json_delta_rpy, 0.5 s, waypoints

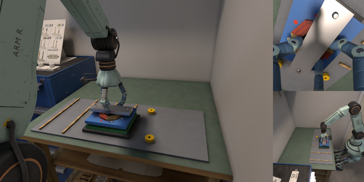R 410 17 91, -4 -2 -100, 100 0 -4, 49, tips 0 -39 147, 25 15 146, -25 15 146. Base. Camera -138 -256 417, 87 27 -41, 28 -96 -4

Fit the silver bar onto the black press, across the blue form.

{"arm": {"position": {"x": 0.0, "y": 0.0, "z": -4.8}, "rotation": {"roll": 0.3, "pitch": 0.7, "yaw": -0.5}, "grip": 0.24, "thumb": {"thumb_x": 0.0, "thumb_y": 15.5, "thumb_z": -3.7}, "index": {"index_x": -0.3, "index_y": -9.0, "index_z": -1.5}, "middle": {"middle_x": 2.1, "middle_y": -10.1, "middle_z": -2.4}}}
